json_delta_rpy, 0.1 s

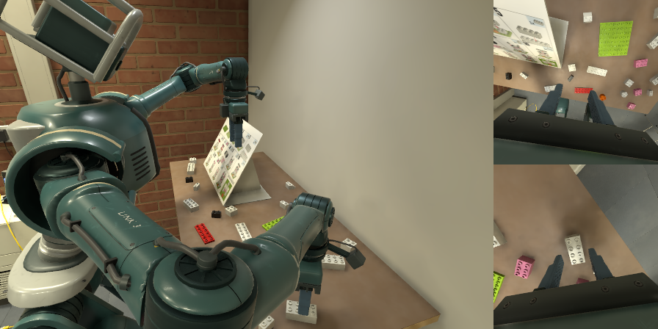R 427 -311 816, 1 0 -100, -48 -88 0, 48. L 397 102 1035, -1 0 -100, 0 -100 0, 49. Base. Camera 191 -659 1287, 28 88 -39, 95 -30 0

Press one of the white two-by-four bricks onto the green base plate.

{}
